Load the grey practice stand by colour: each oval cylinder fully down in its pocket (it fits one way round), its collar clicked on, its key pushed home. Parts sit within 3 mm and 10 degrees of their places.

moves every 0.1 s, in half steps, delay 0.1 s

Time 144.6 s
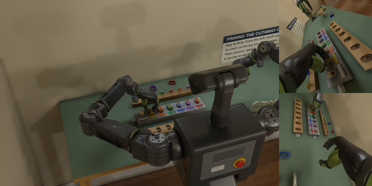C539 R610763593501600501405500532049t515515624i524579625m506579625r490540566l478539559e678726529 L503787572509600503404510472012t515467623i524439625m506440624r490460563l479461557e441741501

R524518470500490500500t500502500i500498500m500498500r500499500l501500500 L499496498496500501500t500502500i500499500m500498500e499488502
R540526449498484499500t501515498i499492499m500492498r500500499l501500499 L493462496496500507500t500504500i500496500m500496500e499472502
R550532430498480499500t499496501i500501500m500501501r500500501l500500501 L482432490496498513500t500506500i500495500m500495500e498454501
R558534419500480500500 L461428478496488513500t500516501i500483500m500484501r500500501l500500501
R558536419500480500500m500504501 L436448462498476508500
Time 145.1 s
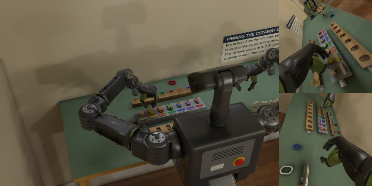C539 R624772577500600501401500516041t515519625i524575625m506575626r490540566l479539560e685733515 L497776569500600499406500466035t515478624i524428625m506428624r490460565l479461559e439733500

R555534421500478500500 L415458456499468502500t500511501i500489500r500500501l500500501
R552538424498478499500 L403470454500468500500
R545538440498480499500 L399474453500468500500m500499500e464490410
R534538456498482499500e505520462 L402472452500468500500r500500501e469488407
R522540469 L404472452500468500500m500499501
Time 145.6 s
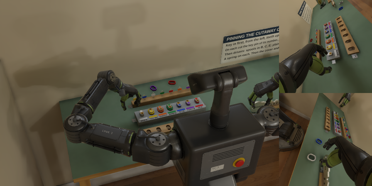C539 R635782562500600500400500498043t515518625i524576625m506576625r490540567l479539560e689741498 L473768558500600499419500442049t515485625i524421625m506421625r490460566l479461559e429729476

R515544479 L402474452500468500500
R508544488 L408476453500470500500
R504542493 L415478458498472499500
R502526499 L436482470498478499500
L460488482500486500500
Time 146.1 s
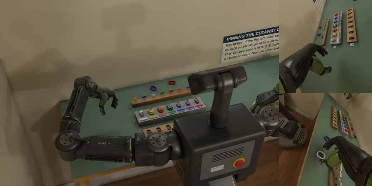C539 R637793559500600500400500498043t515518625i524576625m506576625r490540567l479539560e690742494 L451762546502600499437500423050t515485625i524421625m506420626r490460566l479461559e427730457

R499500502 L481494492
hold
L500500500
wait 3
L502500501
R499498502 L501502502
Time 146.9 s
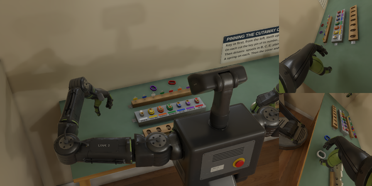C539 R637793559500600500400500498043t515518625i524576625m506576625r490540567l479539560e690742494 L448762545501600500439500421050t515485625i524421625m506420626r490460566l479461559e426730456

hold
L500500500
R500500500
hold
R500506500500498500500
R500516500
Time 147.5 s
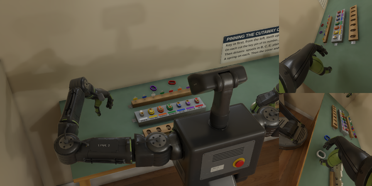C539 R637793559500600500400500497043t515518625i524576625m506576625r490540567l479539560e690741495 L449762545501600500439500421050t515485625i524421625m506420626r490460566l479461559e426730456

R498524499500498500500
R498526499501496498500
R498520499
R500510500
hold
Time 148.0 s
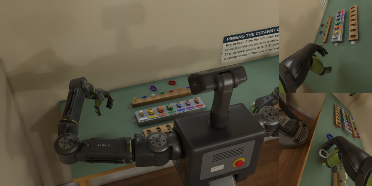C539 R637798559501600500400501495043t515518625i524576625m506576625r490540567l479539560e689741496 L448762545501600500439500421050t515485625i524421625m506420626r490460566l479461559e427730456

Ri500501500m500501500
Rt500514500i500488500m500488500
hold
Ri500487500m500488500
Rt501508498i500498499m500498499r500500499
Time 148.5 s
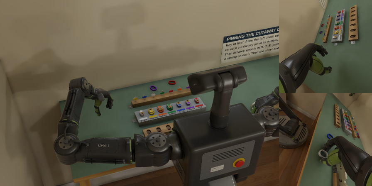C539 R637798559501600500400501495026t514524626i524566626m506566626r490540567l479539560e689741496 L448762545501600500439500421050t515485625i524421625m506420626r490460566l479461559e427730456

Rt502512497i499498499m500497498r500500497l500500498
Rt502518495i499495498m500495497
Rr500500497l501500497
Ri499493499m499493498r500500497
Ri499493498r500500497l501501497
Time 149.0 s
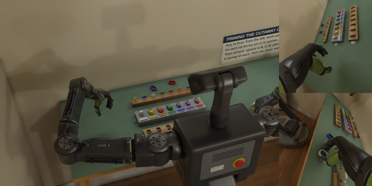C539 R637798559501600500400501495024t515526625i524566625m506566625r490540563l479539557e689741496 L448762545501600500439500421050t515485625i524421625m506420626r490460566l479461559e427730456

Rr500500497
hold
R496486501r500501497l500500498
R489458501
R468442503
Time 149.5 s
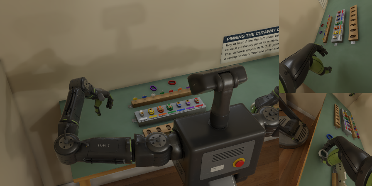C539 R636795560501600500400501495024t515527625i524566625m506566625r490541559l479540553e689741496 L449762545501600499439500421050t515485625i524421625m506420626r490460566l479461559e426730456

R441448503499498502500t501516496r500501498l500501498
R415462506499494502500
R400476507500494500500
R393486507500494500500r499501499l500501499
R391490507500494500500
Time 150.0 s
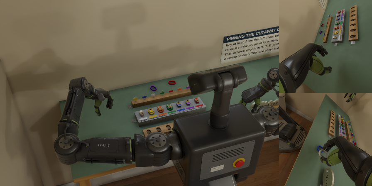C539 R613786561501600500400501491024t514527625i524566625m506566625r490542557l478541551e687736511 L448762545501600500439500421050t515485625i524421625m506420626r490460566l479461559e426730456

R394490506500496500500
R391488507499496502500e457464587
R389488506501494502500
R393488508502494501500
R394488506499494502500
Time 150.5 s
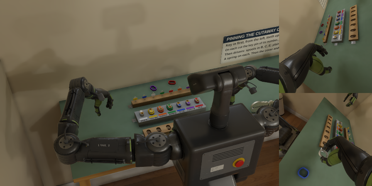C539 R584783562502600500401502485024t514527625i524566625m506566625r490542556l478542551e674726535 L448762545501600499439500421050t515485625i524421625m506420626r490460566l479461559e426730456

R393488508501496502500
R394488506501496502500e413468574
R394488506501494502500e406468568
R393488508e405472559
R394488506502496501500
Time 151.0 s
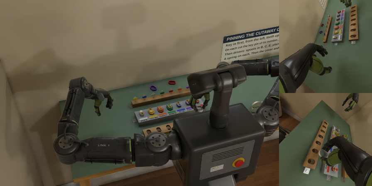C539 R554781564501600500402501481024t514527625i524566625m506566625r490542556l478542551e650718555 L448762546501600499439500421050t515485625i524421625m506420626r490460566l479461559e426730456

R396488504500494500500
R396488506499494502500
R396488506501494502500e400492528
R396488506501494502500e396492521
R396486506501496502500
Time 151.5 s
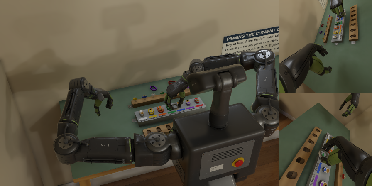C539 R525778566501600500403501475024t514527625i524566625m506566625r490542556l478542551e622716564 L448762546501600499439500421050t515485625i524421625m506420626r490460566l479461559e426730456

R398488507502496501500
R398488507502494501500
R400488505501494502500e394510493
R413494503499496502500
R436502504502496501500
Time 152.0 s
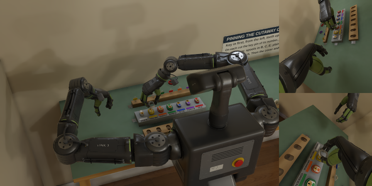C539 R496776567501600499405501470024t514527625i524566625m506566625r490542556l478542551e594719564 L448762545501600499439500421050t515485625i524421625m506420626r490460566l479461559e427730456

R458516502
R474528503t500515496m500492497r500501500
R485534502
R492538500
R498532499
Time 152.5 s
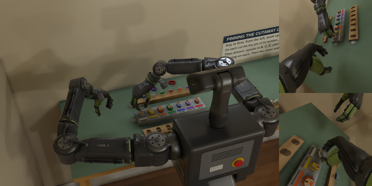C539 R490783568501600500405501470024t513527625i524566625m506566625r490543556l478542551e585726563 L448762546501600499439500421050t515485625i524421625m506420626r490460566l479461559e426730456

hold
R502500499
hold
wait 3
R505496497
Rt502515496
